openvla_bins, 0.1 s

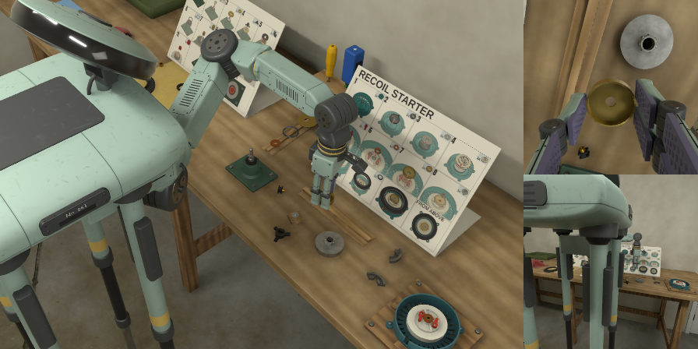R 152 44 1420, -1 70 71, -52 61 -60, 43. Base. Camera 1163, 0 -70 -71

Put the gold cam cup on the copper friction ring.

138 140 117 128 128 128 81 128 128 128
